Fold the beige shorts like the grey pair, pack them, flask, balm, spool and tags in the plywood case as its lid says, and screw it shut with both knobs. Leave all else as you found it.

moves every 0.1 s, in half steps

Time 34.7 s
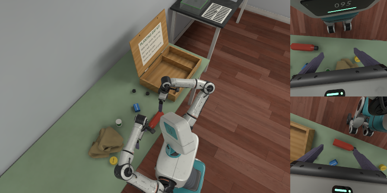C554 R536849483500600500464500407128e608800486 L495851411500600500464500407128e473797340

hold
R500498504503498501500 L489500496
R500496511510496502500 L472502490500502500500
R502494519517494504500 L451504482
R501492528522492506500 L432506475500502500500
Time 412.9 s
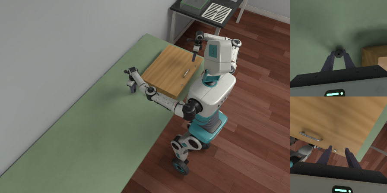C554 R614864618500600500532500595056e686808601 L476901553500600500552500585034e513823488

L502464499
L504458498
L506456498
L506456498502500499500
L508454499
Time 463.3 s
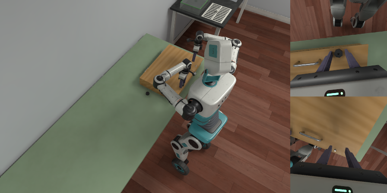C554 R614864618500600500532500595056e686808601 L582879553500600499448499415052e526808503

L501500502500384500500
L501500502500384500500
L500500500500384500500
L499500498500384500500
L499500498500382500500
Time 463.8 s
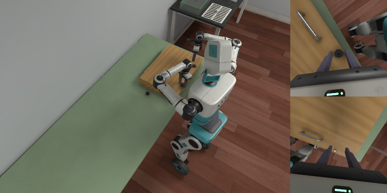C554 R614864618500600500532500595056e686808601 L583879553501600500563499422052e526807503

L500500500500404500500
L501500502500452500500
hold
L500500500
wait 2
L498500501500500500493
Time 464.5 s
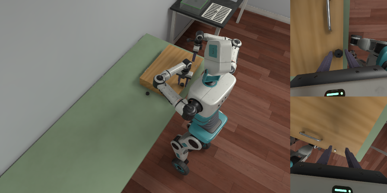C554 R614864618500600500532500595056e686808601 L583879553501600500590499457052e526807503

hold
L500500500
hold
hold
L500500500500500500493
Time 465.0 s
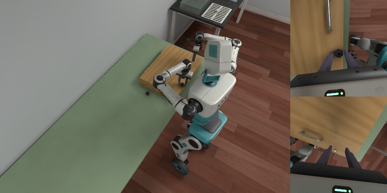C554 R614864618500600500532500595056e686808601 L583879553501600500590499457045e526807503

hold
L500500500500500500493
hold
L500500500500500500493
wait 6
L500500500500516500500
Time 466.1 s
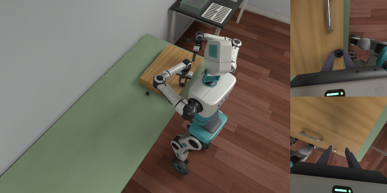C554 R614864618500600500532500595056e686808601 L583879553501600500590499457034e526807503

L500500500500548500500
L500500500500570500500
L500500500500576500500
L500500500500576500500
L500500500500578500500
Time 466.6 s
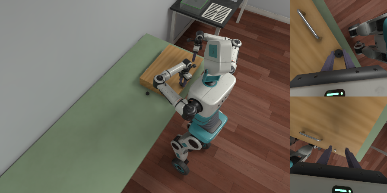C554 R614864618500600500532500595056e686808601 L583879553501600500549499413034e526807503

L500500500500578500500
L500500500500578500500
L500500500500578500500
L500500500500578500500
L500500500500578500500
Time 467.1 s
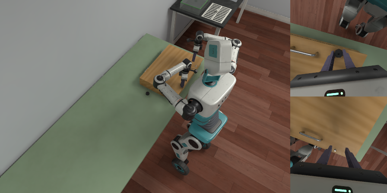C554 R614864618500600500532500595056e686808601 L583879553500600499484499401034e527808503

L500500500500576500500
L500500500500576500500
L500500500500578500500
L500500500500578500500
L500500500500578500500
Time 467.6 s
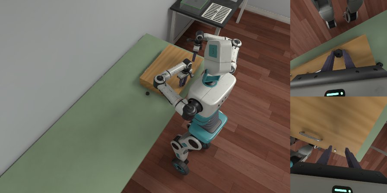C554 R614864618500600500532500595056e686808601 L583879553500600499417499445034e527808504

L500500500500578500500
L500500500500578500500
L500500500500578500500
L500500500500578500500
L500500500500578500500
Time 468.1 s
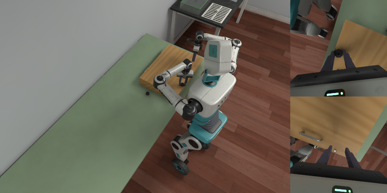C554 R614864618500600500532500595056e686808601 L583879553499600500401499516034e527808504

L500500500500562500500
L500500500500530500500
hold
hold
L500500500500500500518
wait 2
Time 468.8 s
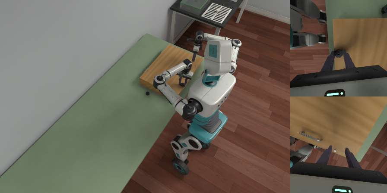C554 R614864618500600500532500595056e686808601 L583879553499600500410499544034e527809503

hold
hold
hold
hold
L500500500500478500500
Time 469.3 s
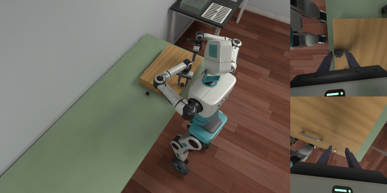C554 R614864618500600500532500595056e686808601 L583879553499600500409499541052e527809503

L500500500500430500500
L500500500500396500500
L500500500500386500500
L500500500500384500500
L500500500500382500500
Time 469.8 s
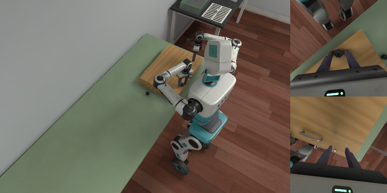C554 R614864618500600500532500595056e686808601 L582879553499600499416499446052e527808504

L500500500499382498500
L502500499499384498500
L502500499500384500500
L500500500500384500500
L500500500500384500500
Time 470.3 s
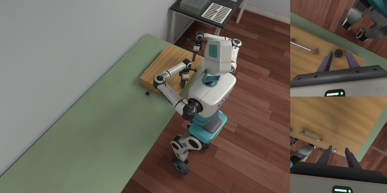C554 R614864618500600500532500595056e686808601 L583879553501600499512499401052e526808503

L500500500500384500500
L500500500500384500500
L500500500500382500500
L500500500500404500500
L498500501500452500500
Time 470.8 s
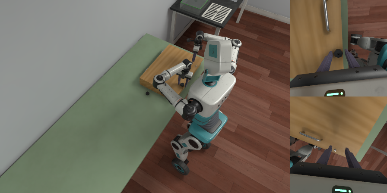C554 R614864618500600500532500595056e686808601 L583879553501600500589499455052e526807503

hold
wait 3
L500500500500500500493
hold
hold
hold
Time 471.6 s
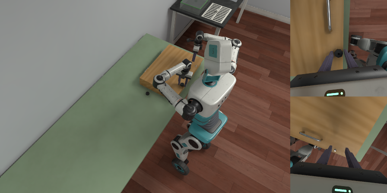C554 R614864618500600500532500595056e686808601 L582879553501600500590499457045e526807503

L500500500500500500493
hold
L500500500500500500493
hold
L500500500500500500493
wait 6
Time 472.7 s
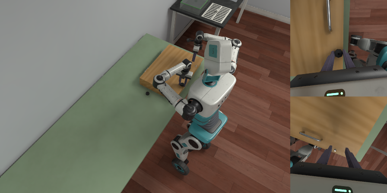C554 R614864618500600500532500595056e686808601 L583879553501600500590499457034e526807503

L500500500500516500500
L500500500500548500500
L500500500500570500500
L500500500500576500500
L500500500500576500500
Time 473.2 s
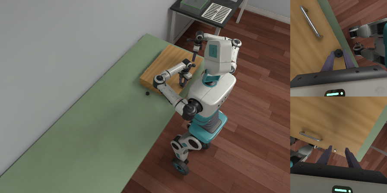C554 R614864618500600500532500595056e686808601 L583879553501600500555499417034e526807503

L500500500500578500500
L500500500500578500500
L500500500500578500500
L500500500500578500500
L500500500500578500500
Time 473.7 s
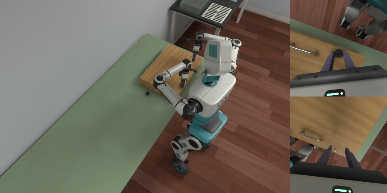C554 R614864618500600500532500595056e686808601 L582879553500600499491499400034e527808503

L500500500500578500500
L500500500500578500500
L500500500500578500500
L500500500500578500500
L500500500500578500500
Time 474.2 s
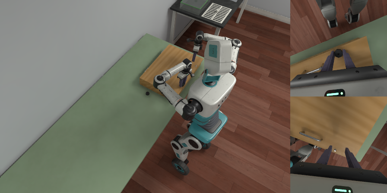C554 R614863618500600500532500595056e686808601 L582879553500600499422499438035e527808504

L500500500500580500504
L503500501500580500500
L500500500500580500504
L500500500500570500504
L497500499498548501500
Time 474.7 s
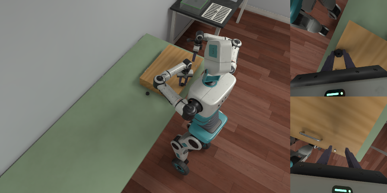C554 R614864618500600500532500595056e686808601 L583879553500600500400500502034e527809503

L497500499499532503500
L497500499499526503500
L500500500500496500500
hold
hold
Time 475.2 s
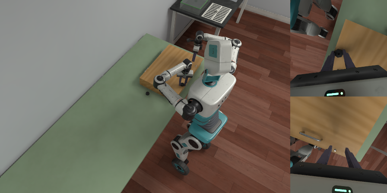C554 R614863618500600500532500595056e686808601 L583879553499600499400500509034e527809504

hold
L500500500500500500504
L500500500500500500519
hold
hold
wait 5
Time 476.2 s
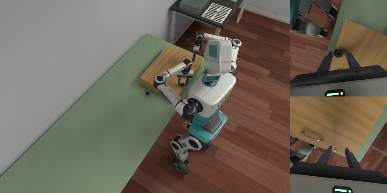C554 R614864618500600500532500595056e686808601 L583879553499600500400499509053e527809504

L500500500500480500500
L500500500500436500500
L500500500500402500500
L500500500500392500500
L500500500500392500500
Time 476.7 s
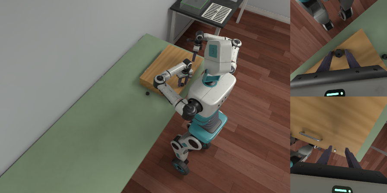C554 R614864618500600500532500595056e686808601 L583879553500600499415499447053e527808504

L500500500500412500500
L499500498499456498500
L499500498499488498500
L502500499
hold
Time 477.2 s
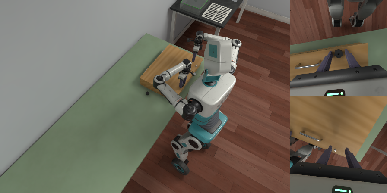C554 R614864618500600500532500595056e686808601 L583879553501600499443500418053e526808503

hold
hold
L500500500500500500493
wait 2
L500500500500500500493
hold
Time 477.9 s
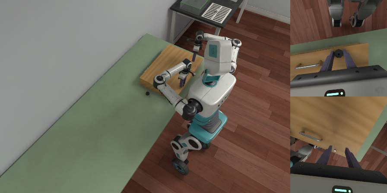C554 R614864618500600500532500595056e686808601 L583879553501600499443500418039e527808503

L500500500500500500493
hold
L500500500500500500493
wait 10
L500500500500504500500
L500500500500514500500
L500500500500522500500
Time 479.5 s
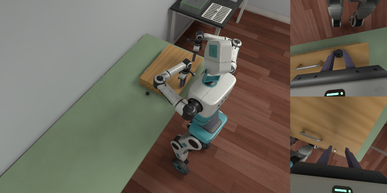C554 R614864618500600500532500595056e686808601 L583879553501600499440500420034e527808503

L500500500500522500504
L502500499500522500500
L499500498500522500500
L500500500500520500500
L500500500500516500500
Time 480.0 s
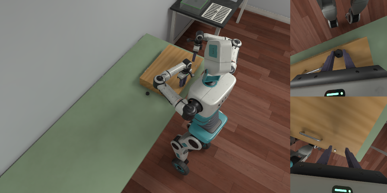C554 R614863618500600500532500595056e686808601 L583879553501600499426500433035e527808503

L500500500500512500500
L500500500500508500500
L500500500500498500500
hold
L500500500500498500500
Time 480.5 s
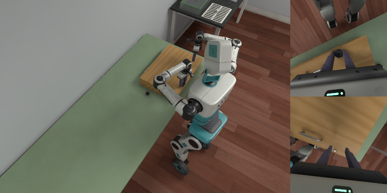C554 R614864618500600500532500595056e686808601 L583879553500600499423500436034e527808503

hold
hold
L500500500500500500518
hold
hold
hold
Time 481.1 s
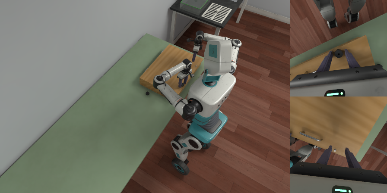C554 R614864618500600500532500595056e686808601 L583879553500600499423500436052e527808503

hold
hold
L500500500500486500500
L500500500500456500500
L500500500500450500500
L500500500500472500500
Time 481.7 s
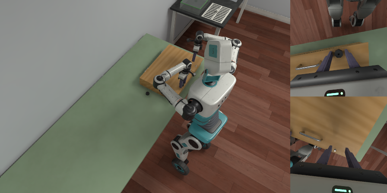C554 R614864618500600500532500595056e686808601 L583879553501600499441500419052e526808503

hold
L498500501
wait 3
L501500502500500500460
L500500500500500500460
L500500500500500500460
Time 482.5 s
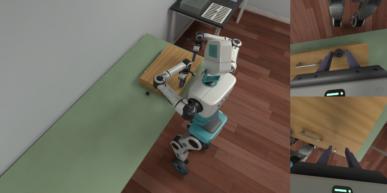C554 R614864618500600500532500595056e686808601 L583879553501600499444500417052e526808503

hold
L500500500500500500460
L502500499500500500490
L502500499500500500490
L502500499500500500490
hold
hold
L500500500
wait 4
L500500500500506500500
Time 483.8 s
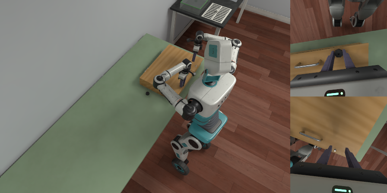C554 R614864618500600500532500595056e686808601 L582879553501600499444500417034e526808503

L500500500500514500500
L500500500500520500500
L500500500500522500500
L502500499500524500500
L502500499500524500500
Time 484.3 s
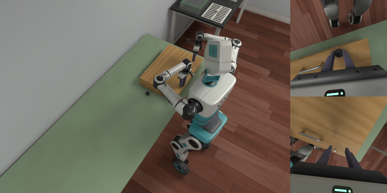C554 R614864618500600500532500595056e686808601 L583879553501600499430500428034e526808503

L500500500500524500500
L500500500500522500500
L500500500500518500500
L500500500500512500500
L500500500500510500500
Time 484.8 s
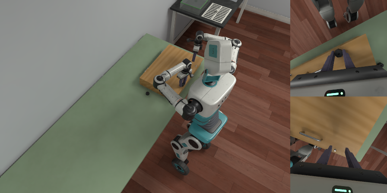C554 R614864618500600500532500595056e686808601 L583879553500600499421500439033e527808503

L500500500500510500500
L500500500500498500500
hold
hold
hold
hold
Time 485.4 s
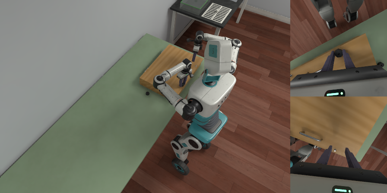C554 R614864618500600500532500595056e686808601 L583879553500600499421500439033e527808503

L500500500500498500519
hold
hold
hold
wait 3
L499500498500500500460
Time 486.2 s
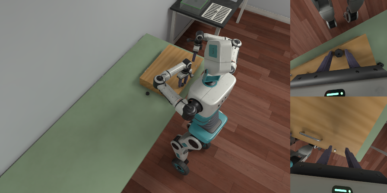C554 R614864618500600500532500595056e686808601 L583879553500600499421500439052e527808503

L499500498500500500460
L499500498500500500460
hold
L500500500500500500462
hold
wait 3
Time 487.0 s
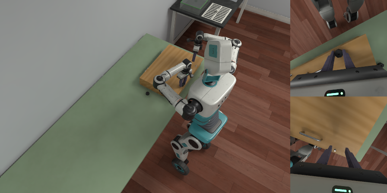C554 R614864618500600500532500595056e686808601 L583879553501600500421500439033e526808503

L499500498500506500500
L499500498500512500500
L499500498500518500500
L499500498500520500500
L499500498500516500500
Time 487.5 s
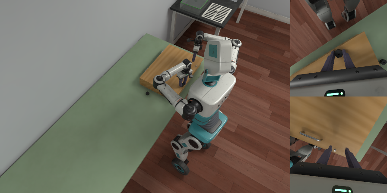C554 R614864618500600500532500595056e686808601 L583879553501600500415500447033e526808503

L499500498500510500500
L497500499500508500500
L497500499498510501500
L497500499498510501500
L499500498501508502500
